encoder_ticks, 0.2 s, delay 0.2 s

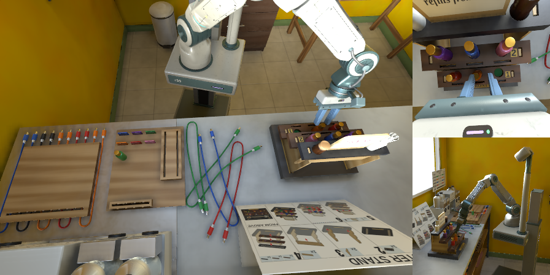R joints -49 37 28 89 -42 52 80, 337 544 154, 32 11 -94, 28 -96 -1, 30. Torso joints 501. Base. Camera 740 193 740, -39 -8 -92, -21 98 1
1487,2469,2370,3061,1566,2644,2955,30,501,0,0,2048

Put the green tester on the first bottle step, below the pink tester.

1604,2366,2373,3222,1586,2555,2900,30,501,0,0,2048
